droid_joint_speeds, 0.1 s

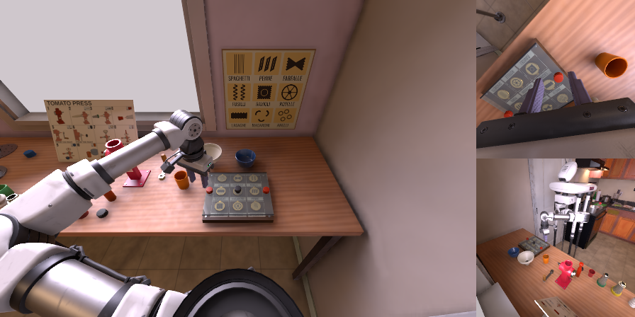R joints -80 98 82 120 80 94 166, 631 137 151, 0 1 -100, 45 89 1, 42. Torso joints 673. Base. Head 0 43. Camera 253 0 610, 73 0 -68, 0 -100 0

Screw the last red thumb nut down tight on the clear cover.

[-0.17, -0.02, -0.03, 0.13, -0.01, 0.01, 0.04, 0.62, 0.000, 0.000, 0.000, 0.00, 0.00, 0.00]
